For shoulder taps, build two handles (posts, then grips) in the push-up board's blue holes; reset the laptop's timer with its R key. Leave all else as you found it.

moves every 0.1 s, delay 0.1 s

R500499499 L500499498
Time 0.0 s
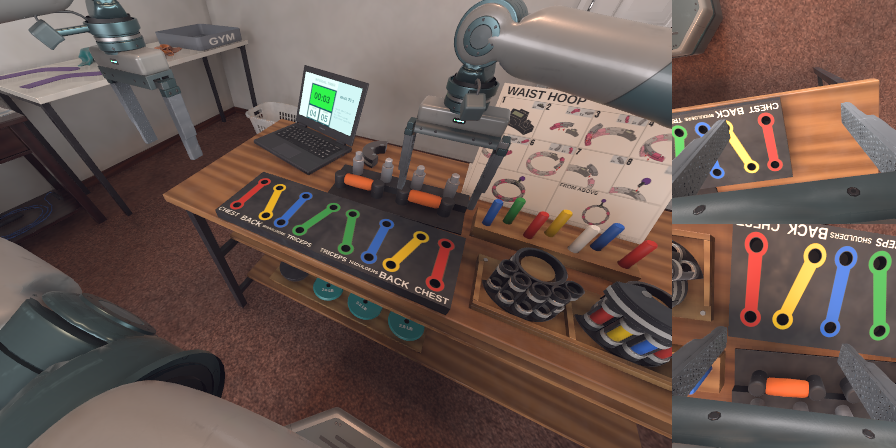C545 R548583353500600500412500547128e609527294 L414569373500600500412500547128e360514309 E528545

B500502500
B500508500
L500499499 B501516500
B502524500
B502532500
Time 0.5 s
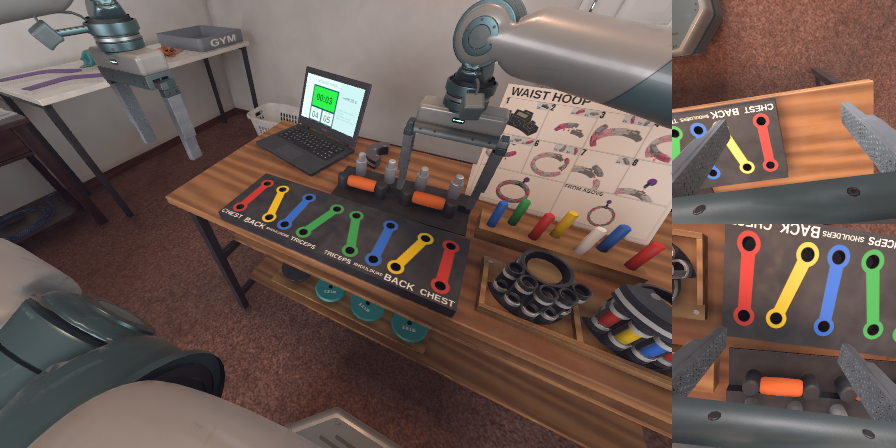C545 R548583354500600500412500547128e609527294 L413568374500600500412500547128e360514308 E528545

B502539500
B503545500
B503551500
B503556500
B504560500
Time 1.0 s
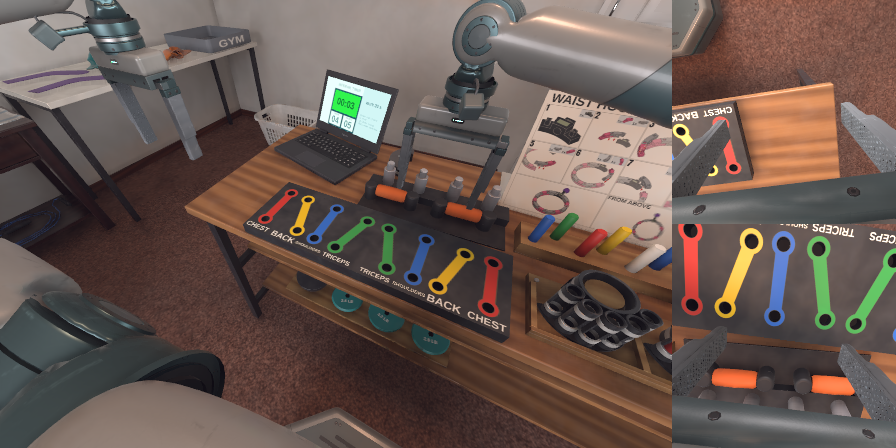C545 R548583354500600500412500547128e610527293 L413569374500600500412500547128e362514307 E528545

B504563501
B504565500
R501499498 B504566500
B504566500
B504566500
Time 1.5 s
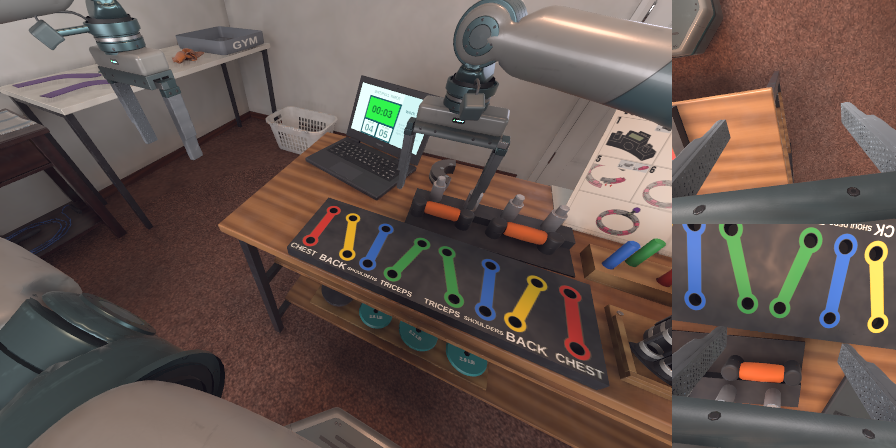C545 R548583353500600500412500547128e611527292 L414569373500600500412500547128e363514307 E528545

B504564500
B503561501
B503557501
B503553500
B503548500
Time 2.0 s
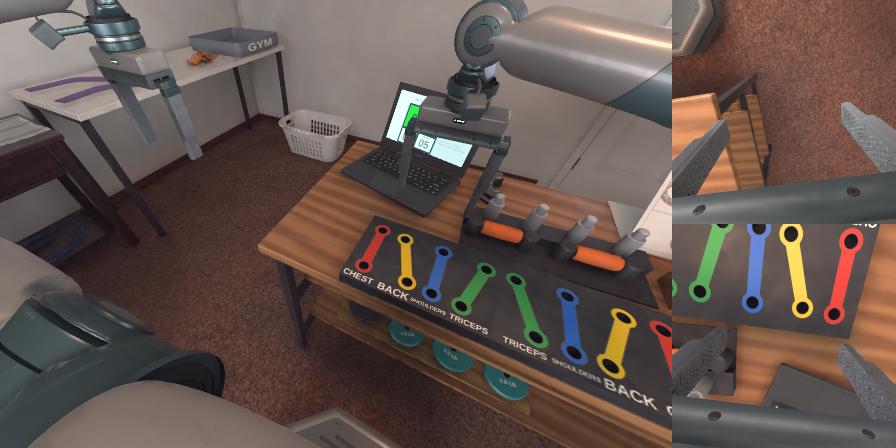C545 R549583353500600500412500547128e611527292 L414569373500600500412500547128e363514307 E528545

B503542500
B502535500
B502527500
B501520500
B501512500
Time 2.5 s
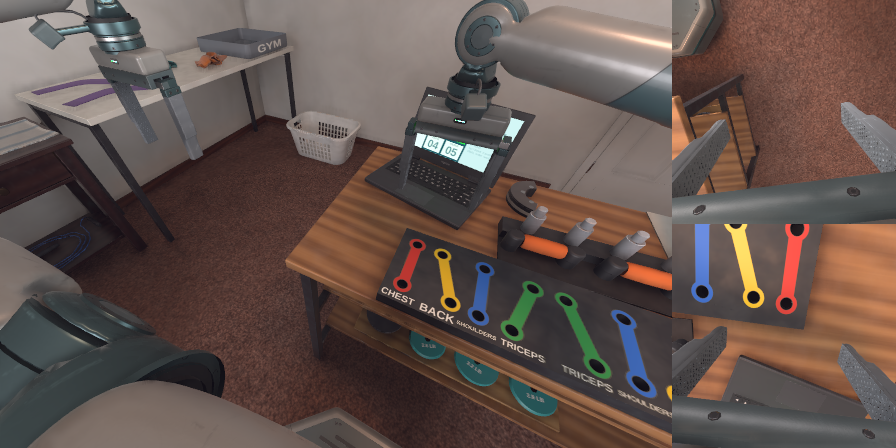C545 R549583353500600500412500547128e610527293 L414569373500600500412500547128e362513308 E528545

hold
hold
hold
E490498
E466493
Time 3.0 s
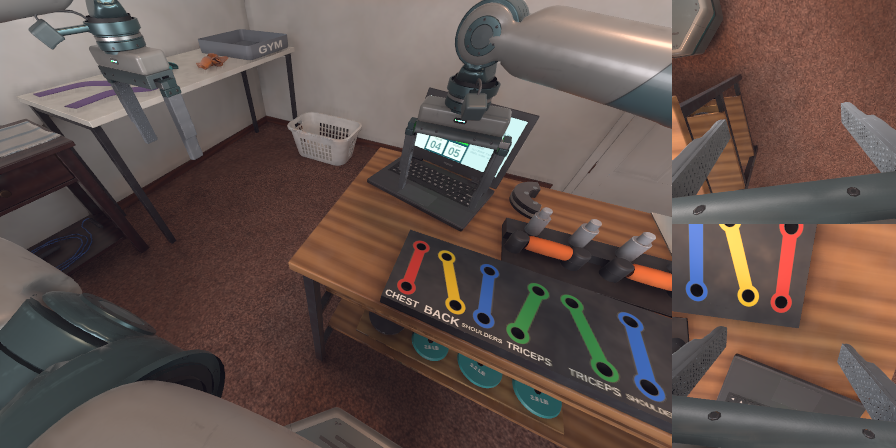C545 R548583353500600500412500547128e608527294 L414568373500600500412500547128e360514308 E528545

E433486
E402480
E382476
E380475
E395478
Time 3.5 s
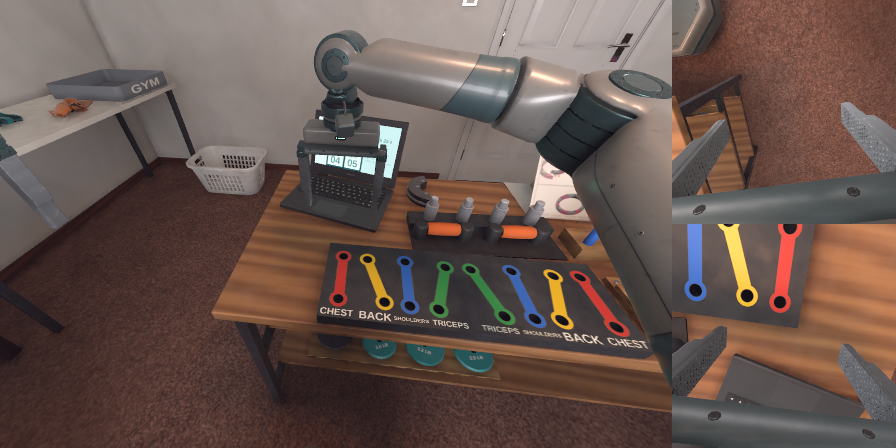C540 R492585362500600500400500506128e572529333 L362571324500600500400500506128e340516242 E503540

E426485
hold
hold
hold
hold
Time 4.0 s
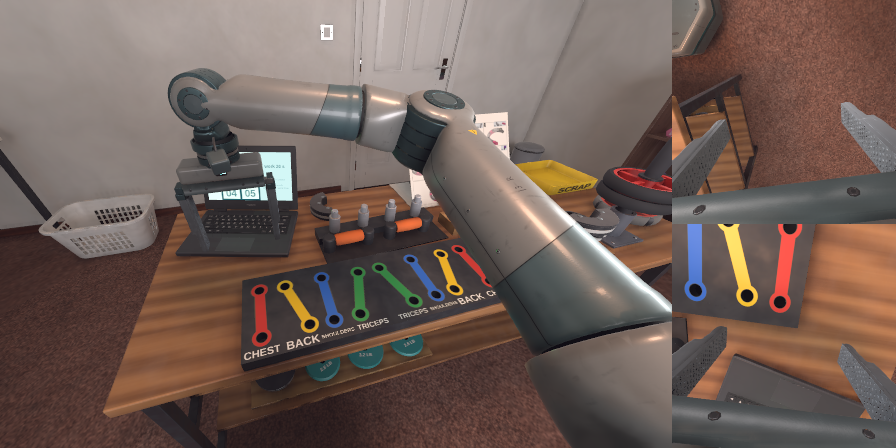C537 R451587353500600500403500474128e535530350 L339572276500600500403500474128e344517192 E485536

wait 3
R505500504500500500460
R511500510500500500460
R521502521500499500460
R530503530500499500471
R538504539500498500500
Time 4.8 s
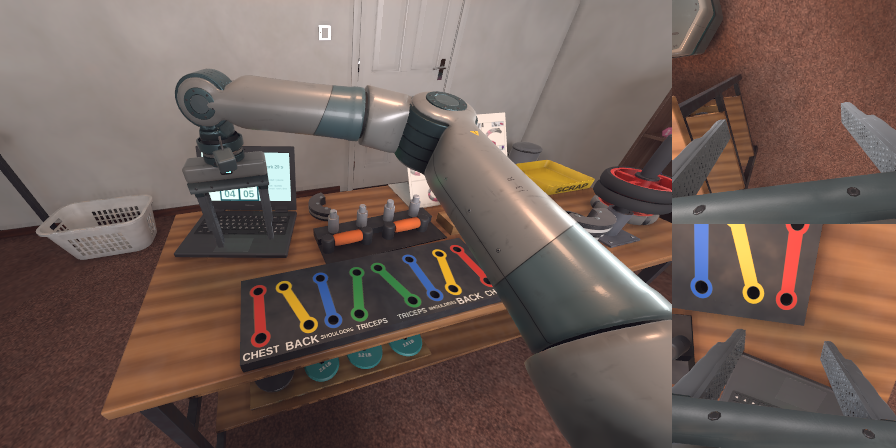C536 R453587356500600500404500473079e538531351 L339572275500600500404500473128e344517191 E485536

R543505544
R545505546e534506504
R546505546500498500500
R545504547
R545505547501498500500
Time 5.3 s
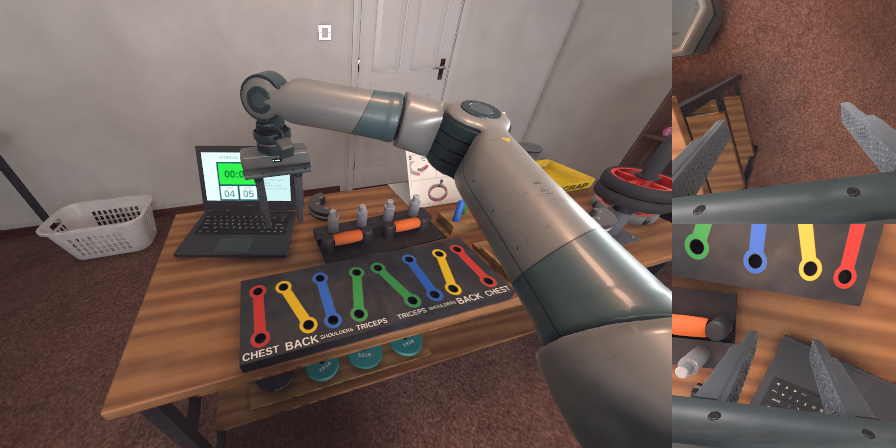C536 R471589375500600500404500471060e553534353 L339572275500600500404500473128e344517190 E485536

R545505547501498500500
R545506546
R543507543
R538509538501499500500e512507501
R527511527e507506501
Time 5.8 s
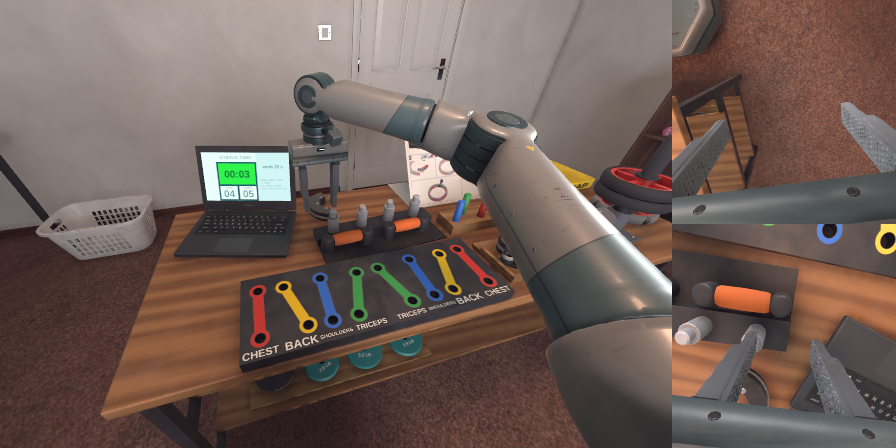C536 R491592396500600499405500468060e564538354 L338572275500600500404500473128e344517190 E485536

R516512516501499500500e503505501
R507509506
hold
hold
R501499499500500500500
